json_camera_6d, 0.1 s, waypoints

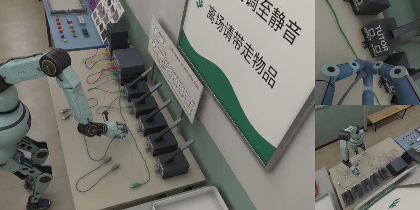R -177 133 1703, 62 9 78, 77 14 -63, 6, tips 0 -14 146, 2 1 141, -13 8 146. Base. Camera 1358, 13 -72 -69
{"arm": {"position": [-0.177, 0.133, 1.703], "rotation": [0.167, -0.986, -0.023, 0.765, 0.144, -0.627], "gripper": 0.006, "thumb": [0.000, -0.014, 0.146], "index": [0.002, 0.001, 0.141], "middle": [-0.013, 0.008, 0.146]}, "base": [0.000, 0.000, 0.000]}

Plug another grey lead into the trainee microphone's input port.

{"arm": {"position": [-0.158, 0.152, 1.694], "rotation": [0.237, -0.971, -0.029, 0.696, 0.190, -0.693], "gripper": 0.000, "thumb": [0.000, 0.001, 0.139], "index": [-0.004, -0.001, 0.137], "middle": [0.003, -0.009, 0.134]}, "base": [0.000, 0.000, -0.001]}
